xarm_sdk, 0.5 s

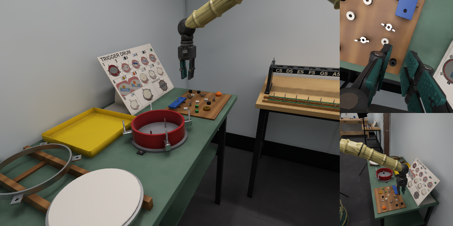R 884 -510 115, 0 1 -100, 100 -5 0, 26. Base. Camera 491 482 417, 41 -80 -44, -90 -43 -6
arm.set_servo_cartesian([883.5, -510.4, 115.0, 180.0, -0.4, 87.0])
arm.set_gripper_position(197)
base.move(0.0, 0.0, 0.0)

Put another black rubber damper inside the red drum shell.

arm.set_servo_cartesian([888.0, -556.8, 63.1, 179.9, -0.4, 87.0])
